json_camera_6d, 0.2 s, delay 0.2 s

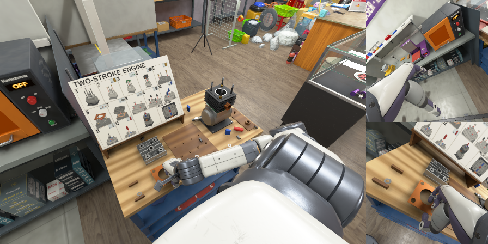R -53 243 696, -4 75 66, -53 -58 63, 19, tips 17 23 106, 17 71 107, 6 43 74, -10 40 66, -21 40 59. L -575 232 17, 0 68 73, 70 53 -49, 96, tips 15 12 123, 21 -106 124, 4 -106 125, -13 -107 122, -28 -104 102. Base. Head -44 47. Camera 685, 0 -68 -73
{"right": {"position": [-0.053, 0.243, 0.696], "rotation": [-0.850, 0.319, -0.420, -0.526, -0.576, 0.626], "gripper": 0.019, "thumb": [0.017, 0.023, 0.106], "index": [0.017, 0.071, 0.107], "middle": [0.006, 0.043, 0.074], "ring": [-0.010, 0.040, 0.066], "little": [-0.021, 0.040, 0.059]}, "left": {"position": [-0.575, 0.232, 0.017], "rotation": [0.719, -0.507, 0.475, 0.695, 0.525, -0.491], "gripper": 0.096, "thumb": [0.015, 0.012, 0.123], "index": [0.021, -0.106, 0.124], "middle": [0.004, -0.106, 0.125], "ring": [-0.013, -0.107, 0.122], "little": [-0.028, -0.104, 0.102]}, "base": [0.000, 0.000, 0.000], "head": [-0.770, 0.819]}

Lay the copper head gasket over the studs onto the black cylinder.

{"right": {"position": [-0.062, 0.223, 0.688], "rotation": [-0.853, 0.380, -0.358, -0.522, -0.593, 0.613], "gripper": 0.019, "thumb": [0.017, 0.023, 0.106], "index": [0.017, 0.071, 0.107], "middle": [0.006, 0.043, 0.074], "ring": [-0.010, 0.041, 0.066], "little": [-0.021, 0.039, 0.059]}, "left": {"position": [-0.575, 0.232, 0.017], "rotation": [0.719, -0.507, 0.475, 0.695, 0.525, -0.491], "gripper": 0.096, "thumb": [0.015, 0.012, 0.123], "index": [0.021, -0.106, 0.124], "middle": [0.004, -0.106, 0.125], "ring": [-0.013, -0.107, 0.122], "little": [-0.028, -0.104, 0.102]}, "base": [0.000, 0.000, 0.000], "head": [-0.769, 0.819]}
